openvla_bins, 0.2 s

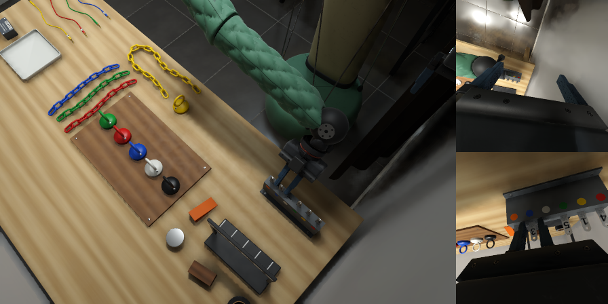R 150 91 876, -43 73 53, 71 64 -31, 24. L 414 -92 612, 4 39 92, 77 58 -28, 110. Camera 927, -4 -40 -92

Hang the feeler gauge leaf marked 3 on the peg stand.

128 128 128 128 128 128 0 128 128 128 128 128 128 255
